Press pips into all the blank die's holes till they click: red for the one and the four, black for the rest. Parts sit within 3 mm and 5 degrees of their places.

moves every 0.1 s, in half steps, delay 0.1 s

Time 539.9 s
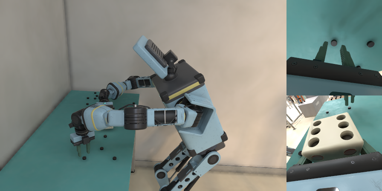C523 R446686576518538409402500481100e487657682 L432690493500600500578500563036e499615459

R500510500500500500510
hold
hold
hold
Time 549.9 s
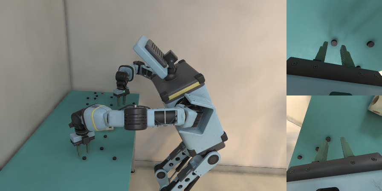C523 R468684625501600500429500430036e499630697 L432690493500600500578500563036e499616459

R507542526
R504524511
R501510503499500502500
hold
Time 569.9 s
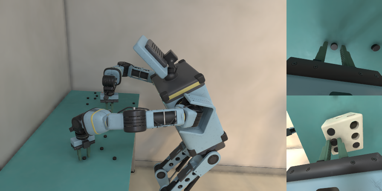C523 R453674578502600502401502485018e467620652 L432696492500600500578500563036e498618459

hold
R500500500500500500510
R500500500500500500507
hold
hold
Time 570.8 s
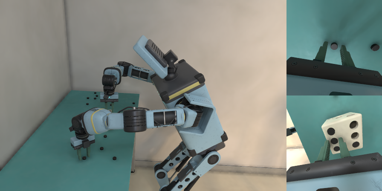C523 R453672578502600501401502485011e467620652 L432694492500600500578500563036e498618459

R500508500 L500480500
R500520500 L500480500
R500526500 L499486502
R500528500 L499490502
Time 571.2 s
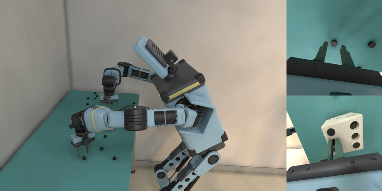C523 R453674577501600501401501485007e467621652 L432690493500600500578500563036e499616459

R500524500
R500510500
R499496520
R495484551
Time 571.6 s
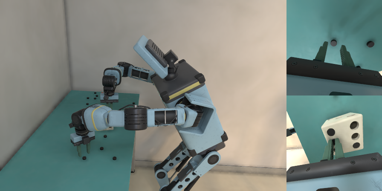C523 R452674579502600501401502485007e468621653 L432690492500600500578500563036e499616459

R492478579499500502529e526486569
R492486592
R490498596
R488504597
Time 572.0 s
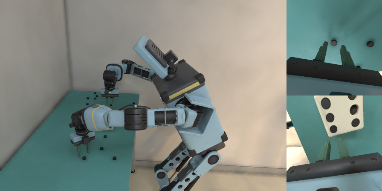C523 R451671598501600501401501485036e475620670 L432690493500600500578500563036e499616459

R490508598
R490512596 L500500500
R490516596
R489520595500500500500e554510558
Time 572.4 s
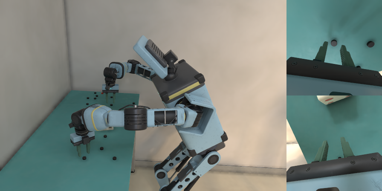C523 R448673620501600501401501485036e486624686 L432690493500600500578500563036e499616459

R490524593
R489528590
R490534589
R490538589499500502500
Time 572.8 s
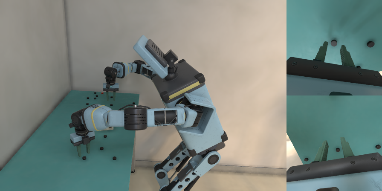C523 R446680640501600500401501485036e498628697 L432690493500600500578500563036e499616459

R490544582
R492548570
R494542553
R496532531
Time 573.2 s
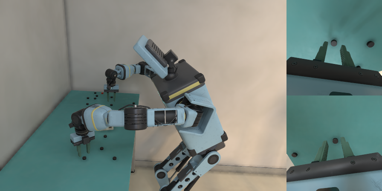C523 R445689656500600500401500485036e506631702 L432690493500600500578500563036e499616459

R497518514
R499506506
hold
hold
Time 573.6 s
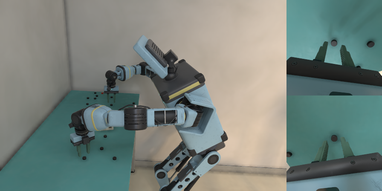C523 R444692658500600500401500485036e507632702 L432690493500600500578500563036e499616459

hold
R499516497
R499530497
R500530500
R500520500
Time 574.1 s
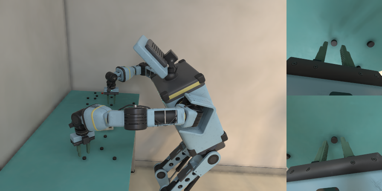C523 R444696658500600500401500485036e507633702 L432690493500600500578500563036e499616459

hold
hold
R500500500500500500474
hold
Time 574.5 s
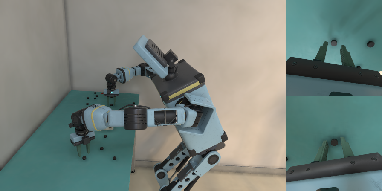C523 R444698658500600500401500485036e507633702 L432690493500600500578500563036e499616459

hold
hold
R500496500
R500484500
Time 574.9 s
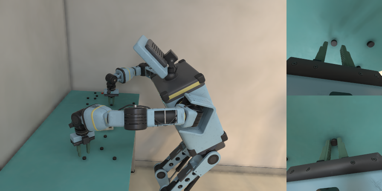C523 R445698658500600500401500485018e507633702 L432690493500600500578500563036e499616459

R500468496
R498448472e486482493
R497436443
R495438424
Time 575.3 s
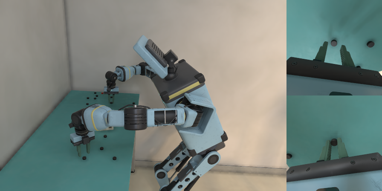C523 R444689654500600500401500485018e503630700 L432690493500600500578500563036e499616459

R494446417
R494454412
R495462411e446476455
R494466408
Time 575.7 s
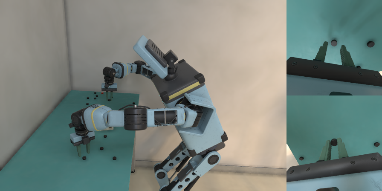C523 R443678635500600500401500485018e491626691 L432690493500600500578500563036e499616459

R493470405
R494478403
R493480403
R493484403e450480426
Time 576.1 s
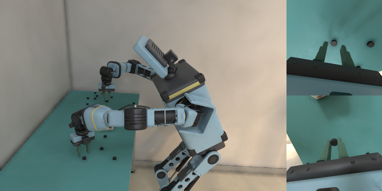C523 R441671613501600500401501485018e479622677 L432690493500600500578500563036e499616459

R493488401 Le501492503
R493492401
R493494401499500502500
R494502408
